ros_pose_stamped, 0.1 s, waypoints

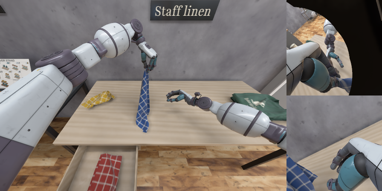R 774 -207 946, 12 90 -41, 99 -14 -2, 28, tips 22 34 154, 30 81 155, 6 82 155. L 824 -35 1167, 0 1 -100, 47 88 0, 0, tips 21 -49 153, 30 -61 154, 10 -60 154. Base. Head 0 40. Camera 198 0 1458, 76 0 -64, 0 -100 0
right_pose: {position: {x: 0.7736, y: -0.2069, z: 0.9463}, orientation: {x: -0.638, y: -0.548, z: -0.405, w: 0.359}}
right_gripper: {position: 0.0277}
right_thumb: {thumb_x: 0.0216, thumb_y: 0.0336, thumb_z: 0.1536}
right_index: {index_x: 0.0300, index_y: 0.0814, index_z: 0.1549}
right_middle: {middle_x: 0.0057, middle_y: 0.0819, middle_z: 0.1545}
left_pose: {position: {x: 0.8243, y: -0.0351, z: 1.1665}, orientation: {x: -0.241, y: -0.971, z: -0.003, w: 0.001}}
left_gripper: {position: 0.0000}
left_thumb: {thumb_x: 0.0206, thumb_y: -0.0488, thumb_z: 0.1534}
left_index: {index_x: 0.0303, index_y: -0.0610, index_z: 0.1544}
left_middle: {middle_x: 0.0103, middle_y: -0.0597, middle_z: 0.1541}
base: {forward: 0.0000, left: 0.0000, turn_left: 0.000}
head: {pan: 0.001, tilt: 0.701}

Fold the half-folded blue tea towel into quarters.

right_pose: {position: {x: 0.8146, y: -0.1696, z: 0.9394}, orientation: {x: -0.592, y: -0.584, z: -0.391, w: 0.395}}
right_gripper: {position: 0.0285}
right_thumb: {thumb_x: 0.0214, thumb_y: 0.0337, thumb_z: 0.1536}
right_index: {index_x: 0.0300, index_y: 0.0818, index_z: 0.1549}
right_middle: {middle_x: 0.0057, middle_y: 0.0823, middle_z: 0.1545}
left_pose: {position: {x: 0.8248, y: -0.0346, z: 1.1659}, orientation: {x: -0.244, y: -0.970, z: -0.004, w: 0.001}}
left_gripper: {position: 0.0004}
left_thumb: {thumb_x: 0.0267, thumb_y: -0.0886, thumb_z: 0.1338}
left_index: {index_x: 0.0276, index_y: -0.0348, index_z: 0.1412}
left_middle: {middle_x: 0.0075, middle_y: -0.0478, middle_z: 0.1467}
base: {forward: 0.0001, left: -0.0001, turn_left: 0.000}
head: {pan: 0.003, tilt: 0.700}
